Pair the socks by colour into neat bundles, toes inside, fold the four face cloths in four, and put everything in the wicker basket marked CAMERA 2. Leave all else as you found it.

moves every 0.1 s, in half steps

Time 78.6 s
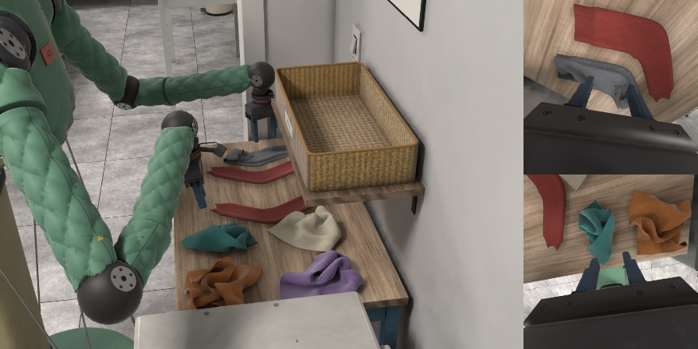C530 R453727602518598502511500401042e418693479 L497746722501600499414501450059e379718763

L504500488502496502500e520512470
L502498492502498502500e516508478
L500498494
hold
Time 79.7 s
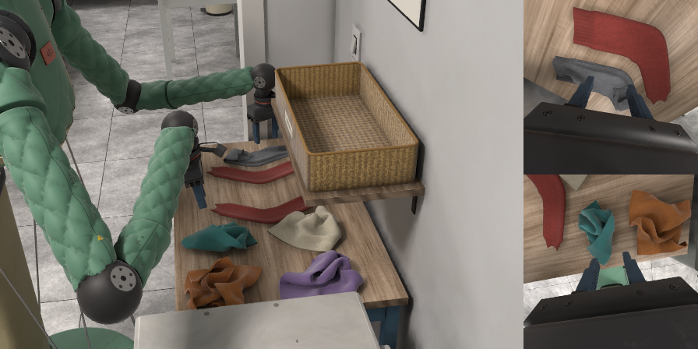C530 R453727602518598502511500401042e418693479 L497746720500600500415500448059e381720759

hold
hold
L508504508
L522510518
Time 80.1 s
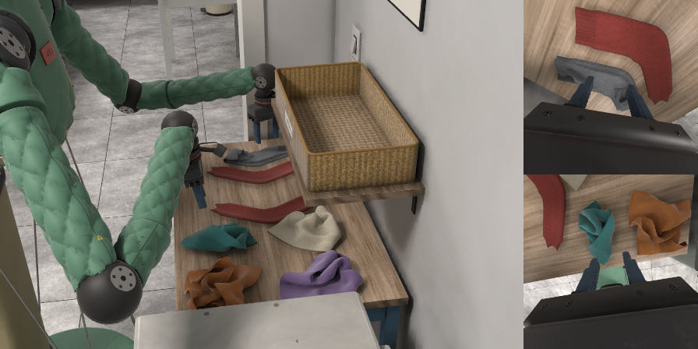C530 R453727602518598502511500401042e418693479 L499747721500600500415500448059e381720759

L538516530
L546522536500500500496
L550524540
L550522538
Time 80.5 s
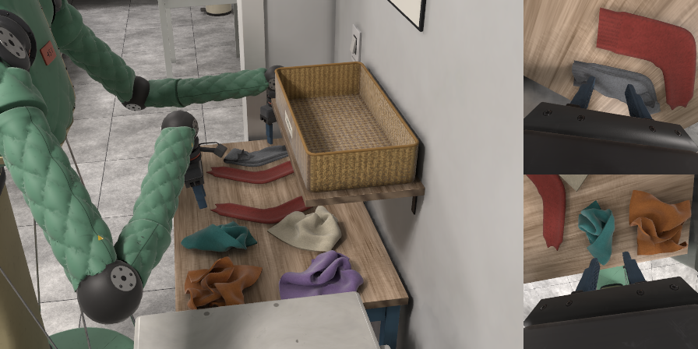C530 R453727602517598502511500401042e418693479 L509753729499600500415499448055e387717759

L542518532
L528512522
L512504512
L502498504
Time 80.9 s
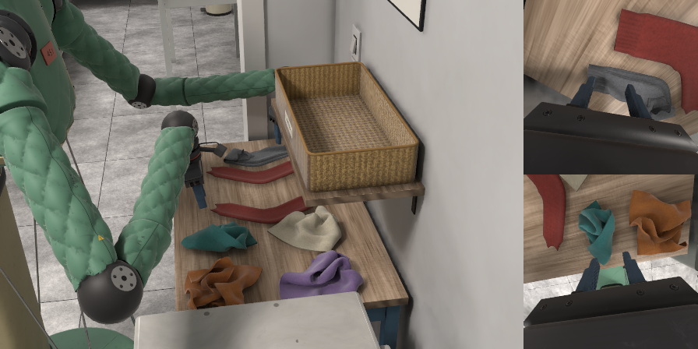C530 R453727602518598502512500401042e418693479 L515755734499600500415499448055e392715759

hold
hold
L506504508500500500497
L514514520498500502495
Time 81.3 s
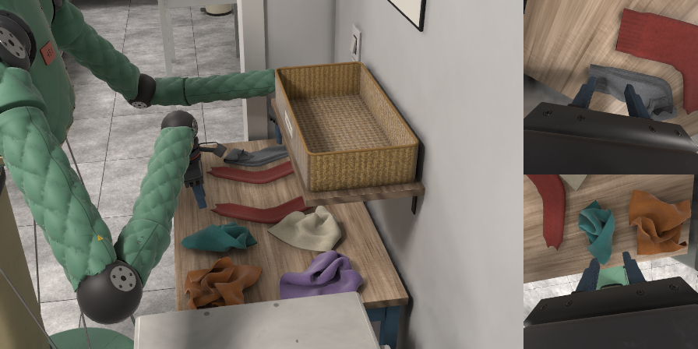C530 R453727602518598502511500401042e418693479 L516756735499600500415499448049e392715759

L520522530496500506500
L520528534496500506500
L516526526496500506500
L508524516498500506500
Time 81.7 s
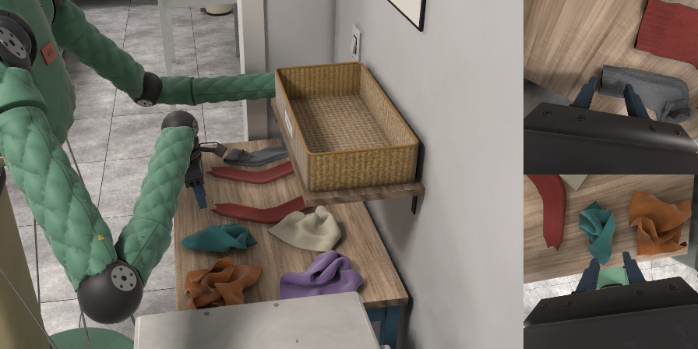C530 R453727602517598502511500401042e418693479 L520763741494600496415493448050e397713758

L504520506
L500516502500500500500
L498514500
L498514500
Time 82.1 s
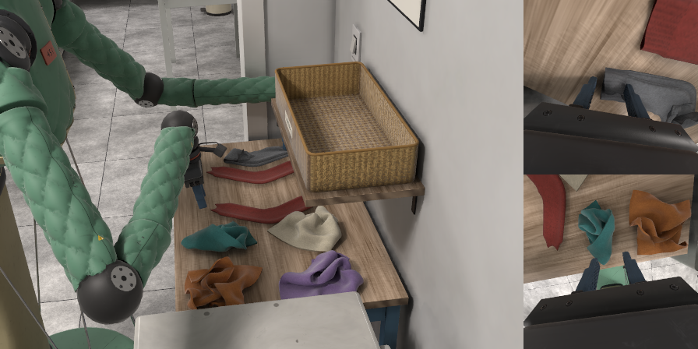C530 R453727602518598502511500401042e418693479 L520767741493600496415492448050e398713757

L498510500
L498506500
hold
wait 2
L498502500500500498497
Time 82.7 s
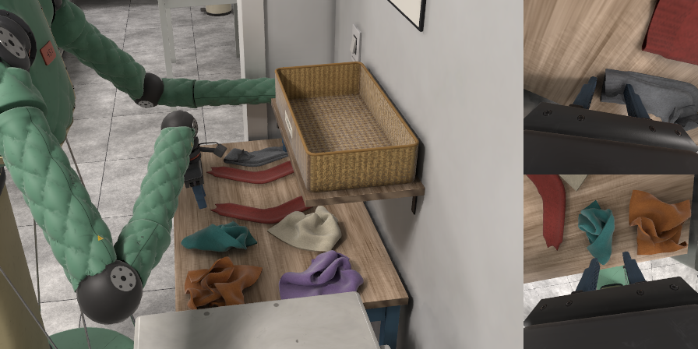C530 R453727602518598502511500401042e418693479 L520768741493600496415492448050e398714757

L496502500500500498490
L494502498500500500500
L492502496500500502486
L490504494498500502500
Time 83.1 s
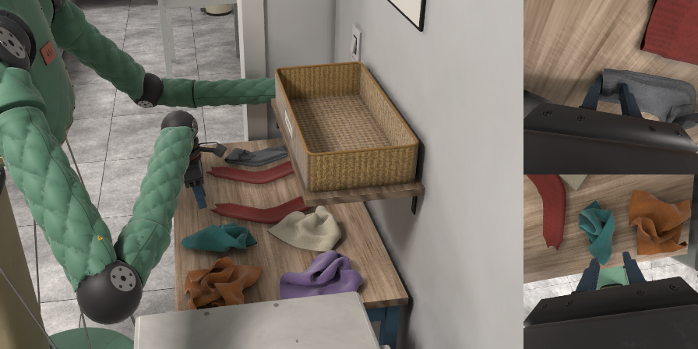C530 R453727602518598502511500401042e418693479 L520768741493600496415492448033e398714757

L490504494498500502492
L490504494498500504500
L490504496498500504493
L488504494498500502500
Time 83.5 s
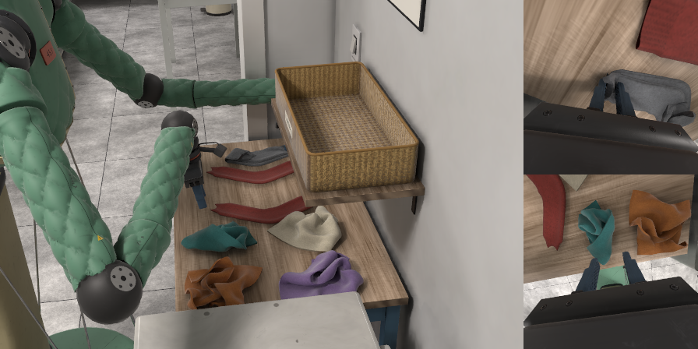C530 R453727602518598502511500401042e418693479 L518768740490599494415488448018e398714756

L488506494498500500492
L488506494
L488506496500500500495
L490508496
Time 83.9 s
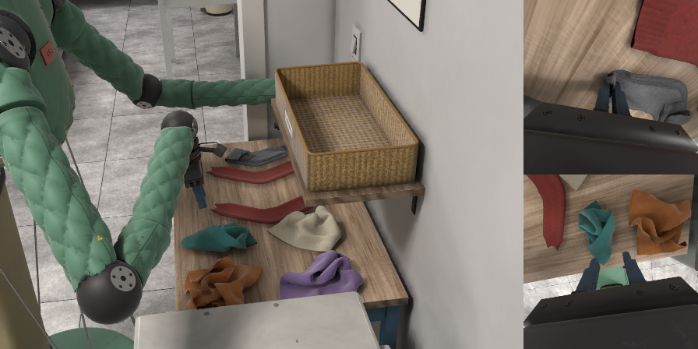C530 R453727602518598502511500401042e418693479 L517768739490599494415488448006e396715757

L492508496
hold
hold
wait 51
L492498498
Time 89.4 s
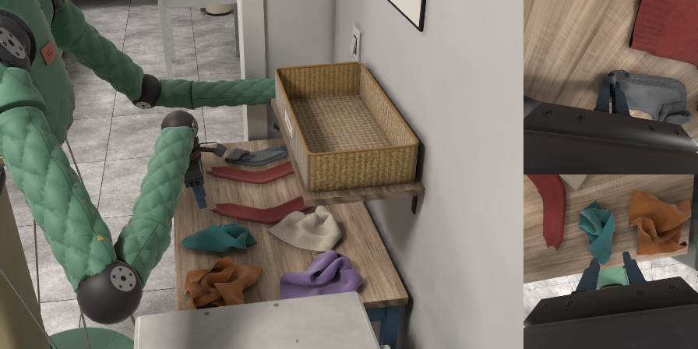C530 R453727602518598502511500401042e418693479 L516768739490599494415488448006e396715757

L492488498498502502500
L492474498498504502490
L492462496500504502500
L490458494500506500500e508496500
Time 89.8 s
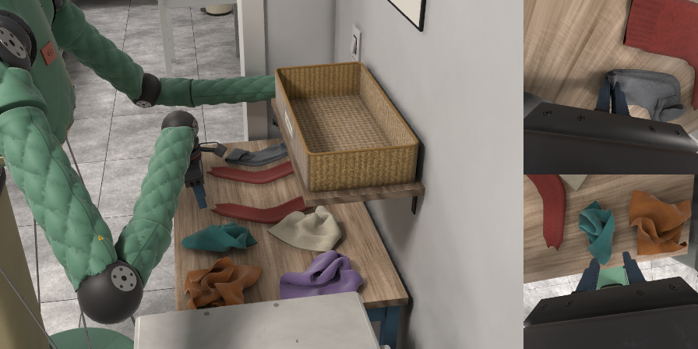C530 R453727602517598502511500401042e418693479 L515763738489599494414487450004e396714758

L486458492500508498500e502498500
L482460490502510494500
L478462488504512492500
L474464488504514492500
